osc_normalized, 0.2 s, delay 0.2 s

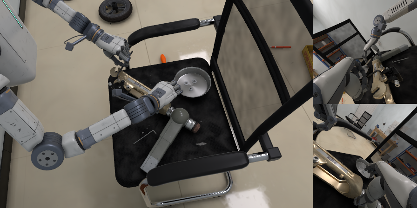R 493 -149 532, 18 18 -97, 69 67 25, 88, tips 15 -5 124, 21 99 125, 4 99 125, -12 99 122, -28 99 105. L 376 0 575, 32 -33 -89, -69 56 -46, 0, tips 17 -37 106, 19 -52 108, 7 -44 65, -10 -41 58, -21 -41 52. Camera 426 -604 1312, 4 49 -87, 98 -20 -7

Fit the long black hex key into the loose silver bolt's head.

[0.000, 0.000, 0.000, 0.000, 0.000, 0.000, -0.83, 0.000, 0.000, 0.000, 0.000, 0.000, 0.000, 0.000, 0.000, 0.000, 0.000, 0.000, 0.000, 0.000, 0.000, 0.000, 0.003, -0.009, 0.049, 0.000, 0.000, 0.000, 0.99, 0.000, 0.000, 0.000, 0.004, 0.014, -0.007, 0.000, 0.000, 0.000, 0.000, 0.000, 0.000, 0.000, 0.000, 0.000]
